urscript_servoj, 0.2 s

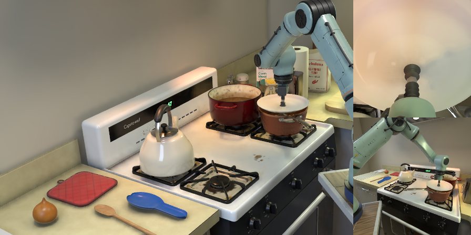R joints 76 43 -1 88 1 50 -144, 336 -674 129, 0 0 -100, -92 40 0, 0. Camera 914 1137 862, -8 -92 -37, -99 12 -8
servoj([1.3265, 0.7433, -0.0205, 1.5286, 0.0244, 0.8677, -2.5173])
rq_move(255)

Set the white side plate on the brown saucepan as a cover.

servoj([1.3269, 0.7580, -0.0197, 1.5321, 0.0237, 0.8504, -2.5167])
rq_move(0)
